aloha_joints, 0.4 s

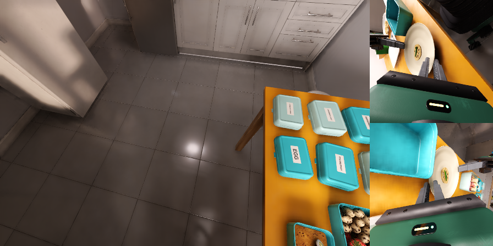R joints 15 96 70 83 -45 54 5, 379 156 25, -46 54 -71, -46 54 71, 15. L joints 115 67 38 135 -14 21 -32, 254 304 25, 46 -54 -70, -45 54 -71, 15. Torso joints 670. Base. Camera -140 662 650, -23 42 -88, 91 41 -5
[2.006, 1.176, 0.656, 2.357, -0.250, 0.360, -0.550, 0.13, 0.265, 1.679, 1.217, 1.457, -0.792, 0.951, 0.095, 0.14, 0.670, 0.000, 0.000, 0.000]

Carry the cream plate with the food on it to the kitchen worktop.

[2.003, 1.178, 0.653, 2.359, -0.251, 0.352, -0.549, 0.13, 0.262, 1.682, 1.213, 1.456, -0.793, 0.946, 0.094, 0.14, 0.670, 0.000, 0.000, 0.000]
